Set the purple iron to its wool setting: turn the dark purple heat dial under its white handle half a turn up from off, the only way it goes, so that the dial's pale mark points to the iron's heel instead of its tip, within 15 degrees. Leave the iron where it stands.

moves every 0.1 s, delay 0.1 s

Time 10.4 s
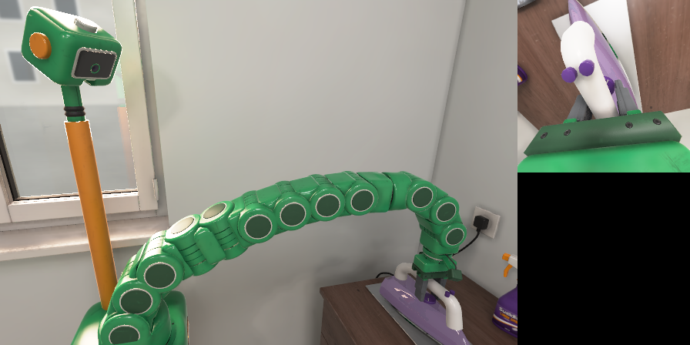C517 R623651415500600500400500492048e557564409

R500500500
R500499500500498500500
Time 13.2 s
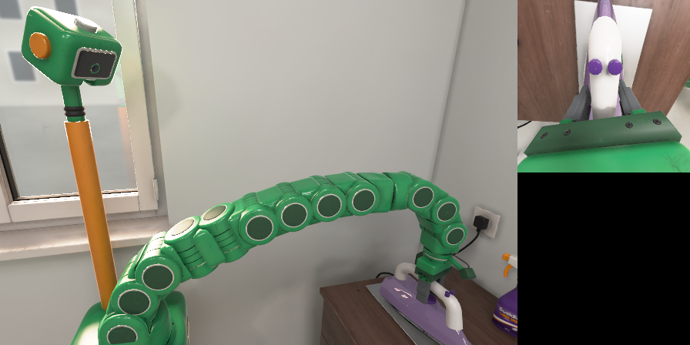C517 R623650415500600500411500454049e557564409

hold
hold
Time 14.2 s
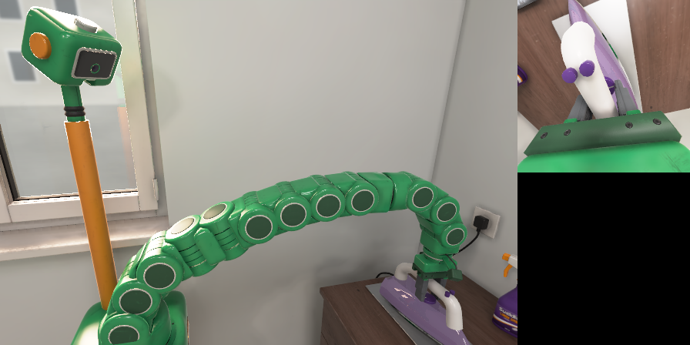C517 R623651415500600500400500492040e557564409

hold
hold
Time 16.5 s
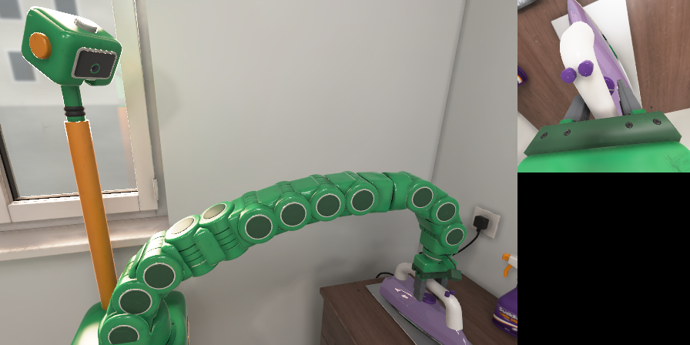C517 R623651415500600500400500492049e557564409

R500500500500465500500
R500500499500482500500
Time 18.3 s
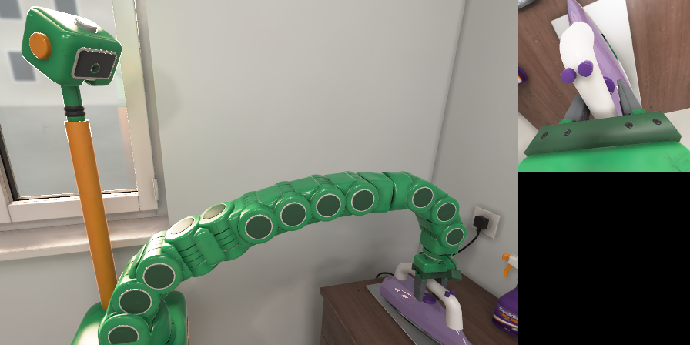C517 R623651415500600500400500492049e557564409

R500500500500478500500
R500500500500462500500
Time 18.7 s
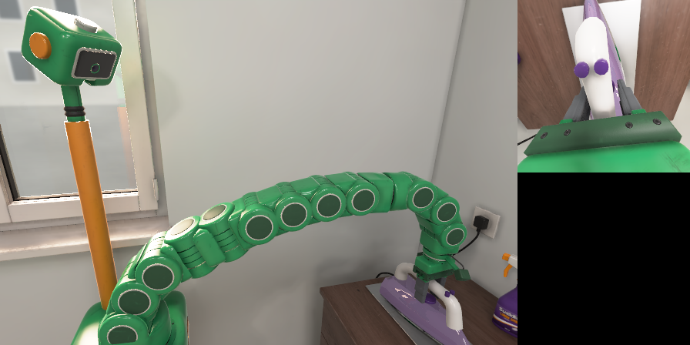C517 R623651415500600500407500463049e557564408

hold
hold
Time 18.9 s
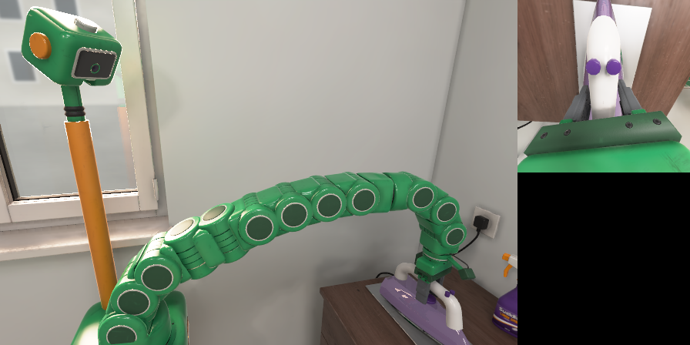C517 R623651415500600500411500454049e557564408

R500500499500501500488
hold
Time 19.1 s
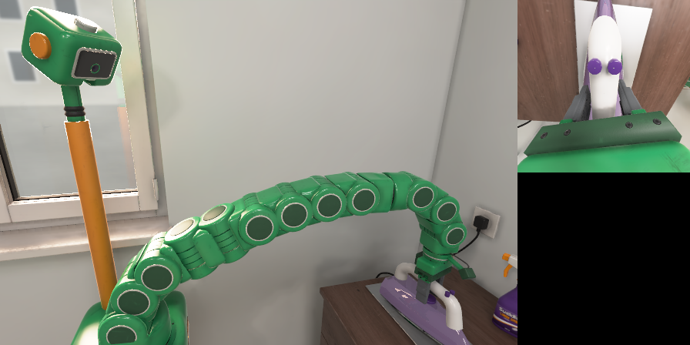C517 R623650415500600500411500454049e557564408

hold
hold
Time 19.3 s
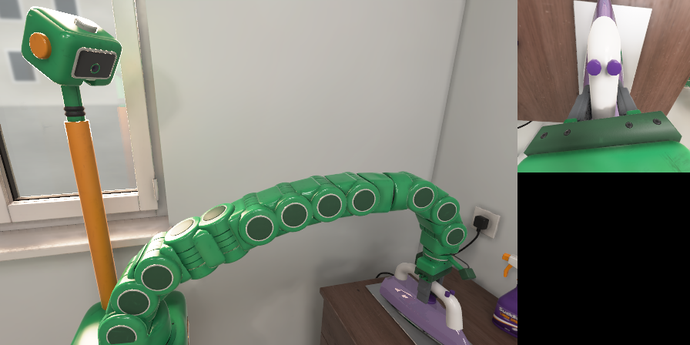C517 R623651415500600500411500455040e557564408

R500500500500504500500
R500500500500522500500
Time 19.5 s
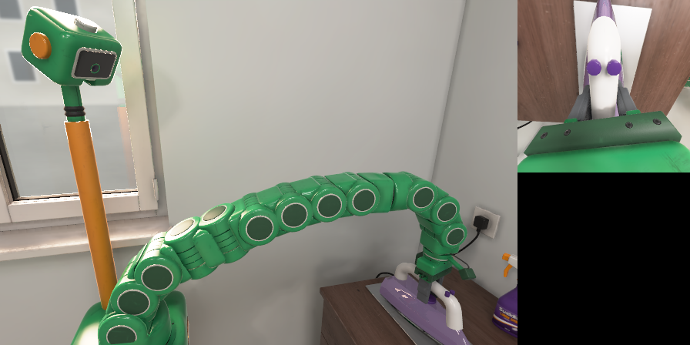C517 R623651415500600500411500455040e557564408

R500500500500537500500
R499500500500528500500
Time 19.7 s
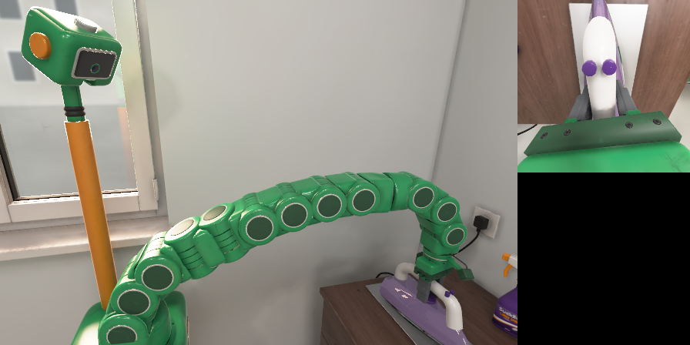C517 R623651415500600500405500468040e557564409

R499500500500511500509
hold
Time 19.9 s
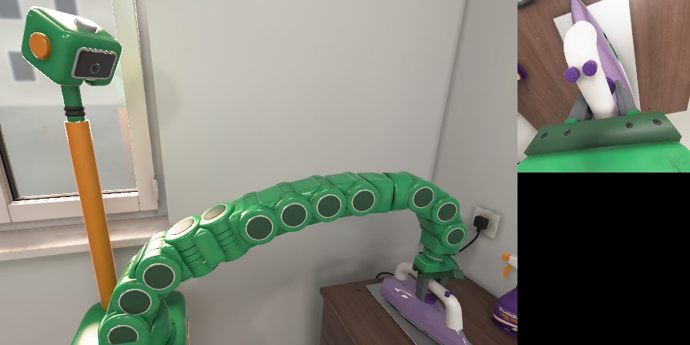C517 R623651415500600500400500491040e557564409

hold
hold
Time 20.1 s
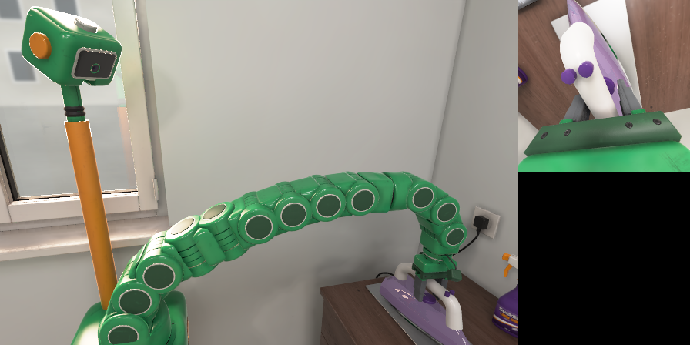C517 R623651415500600500400500493049e557564409

R500499500500496500500
R500499500500478500500
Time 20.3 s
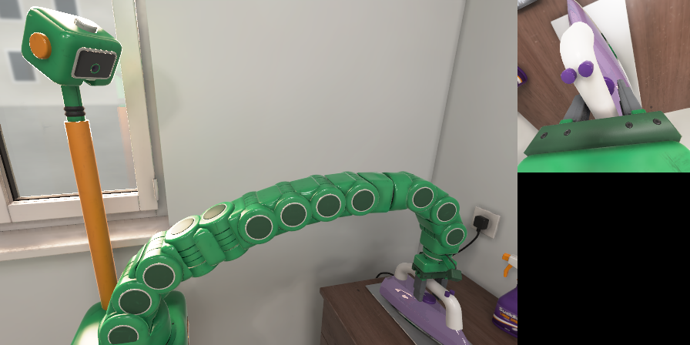C517 R623651415500600500400500492049e557564409

R500500500500462500500
R500500500500472500500
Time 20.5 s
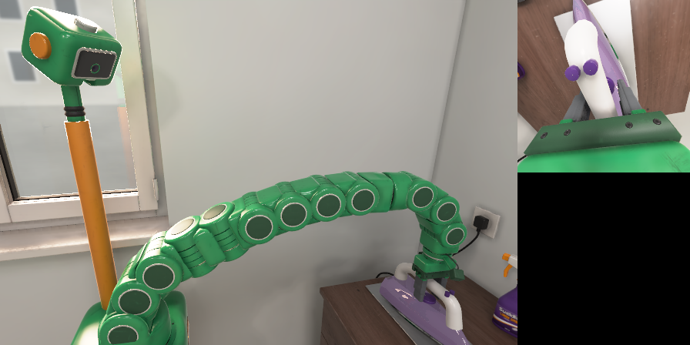C517 R623650415500600500402500478049e557564409

R500500501500490500500
hold
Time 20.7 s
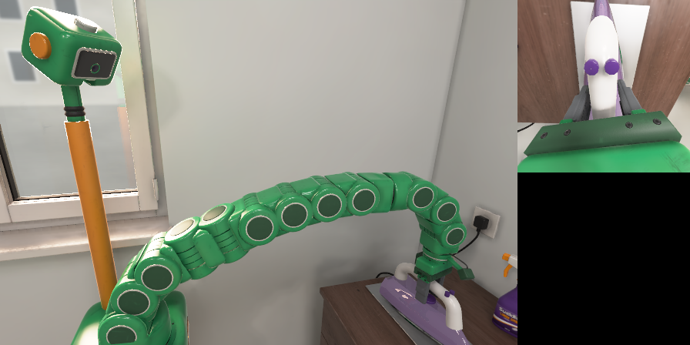C517 R623651415500600500410500456049e557564408

hold
R500499500500500500488
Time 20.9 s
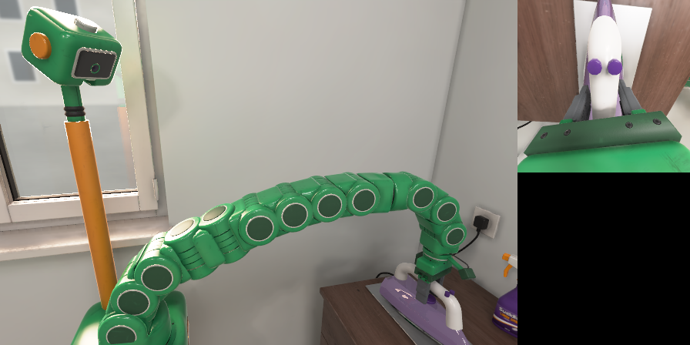C517 R623651415500600500411500455049e557564408

hold
hold
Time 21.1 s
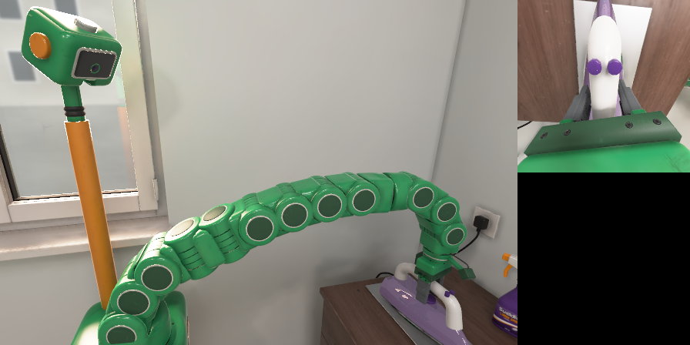C517 R623651415500600500411500455042e557564408

R500500500
R500500500500504500500
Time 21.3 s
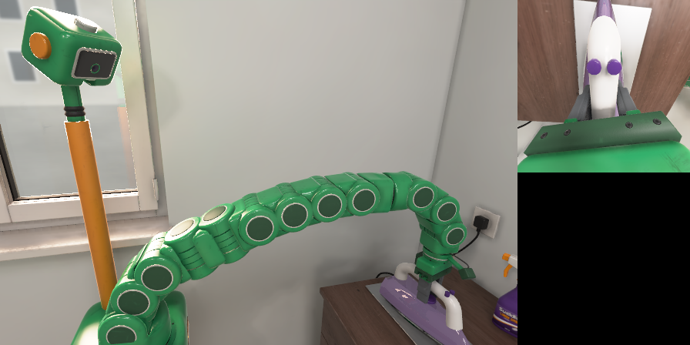C517 R623650415500600500411500455040e557564408

R500500500500522500500
R500500500500538500500
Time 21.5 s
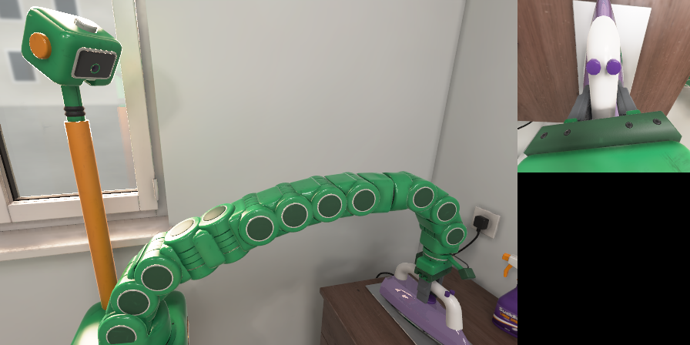C517 R623651415500600500410500457040e557564408

R500500500500528500500
R499500500500510500509
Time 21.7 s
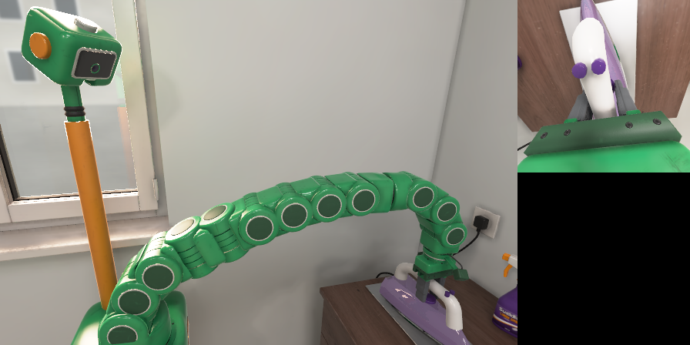C517 R623651415500600500401500483040e558565409

R499500500
hold
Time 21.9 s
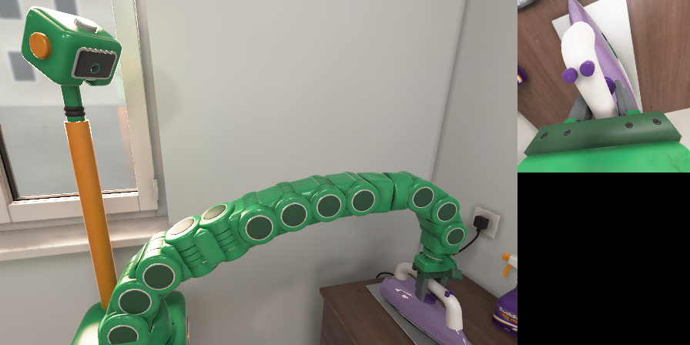C517 R623651415500600500400500492040e557564409

hold
hold
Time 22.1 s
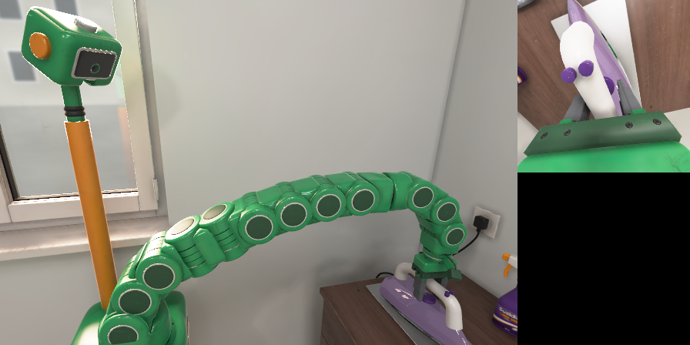C517 R623651415500600500400500492049e557564409

hold
R500494500500500500513
R500487500500500500529
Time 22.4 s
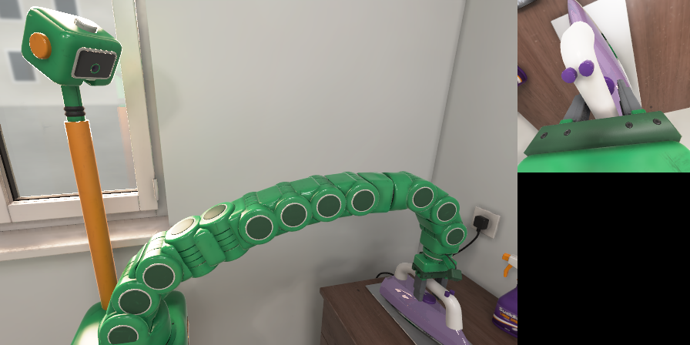C517 R623651415500600500400500492049e557565409

R500478500
R499471499500500500517
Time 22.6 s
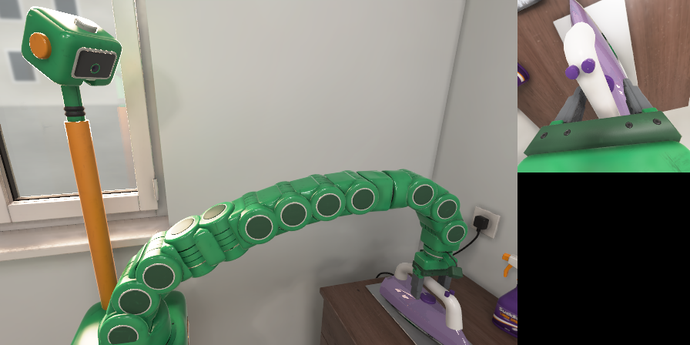C517 R623648415500600500400500492075e557563409

R499466499
R500464500500500499500e495486503
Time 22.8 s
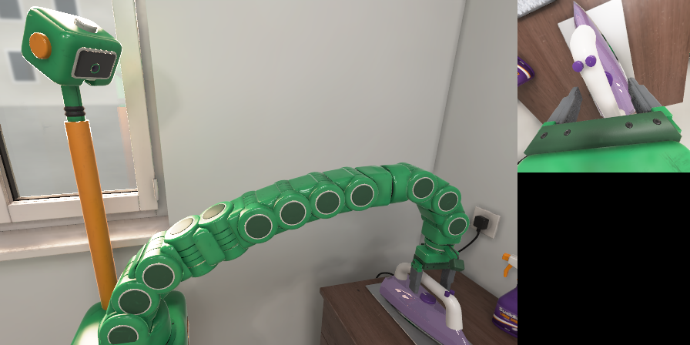C517 R623642415500600500400500492091e556560409

R499470498501498496500e487478501
R498479496502496491500
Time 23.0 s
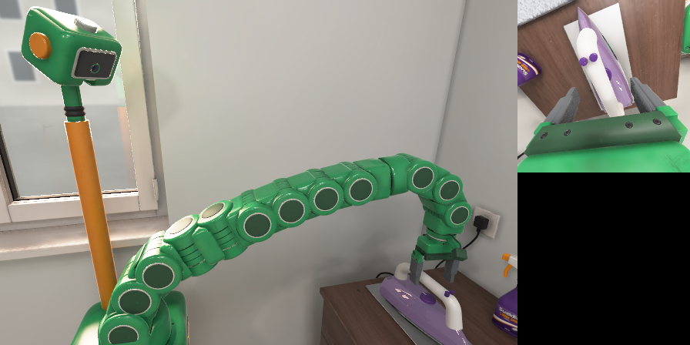C517 R623634415501600500400501492092e555557409

R496483494502496489500
R492485492502496490500
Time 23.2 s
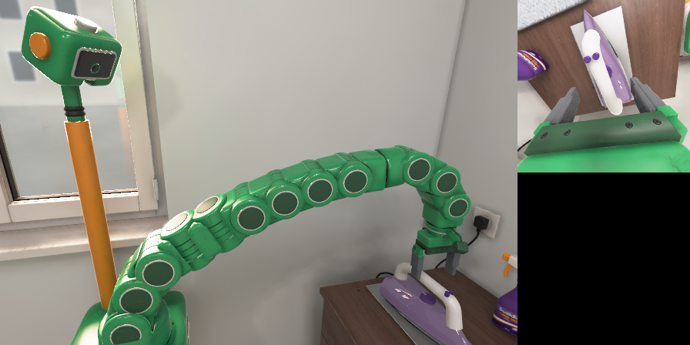C517 R622629414507600502401507490092e550550408

R488489487502496490500
R486489484502496490500
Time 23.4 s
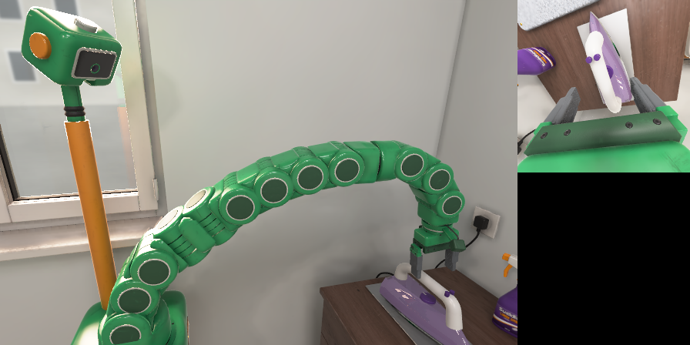C517 R621626412515599503402515487092e544543405

R482492480502496490500
R478494476502495490500
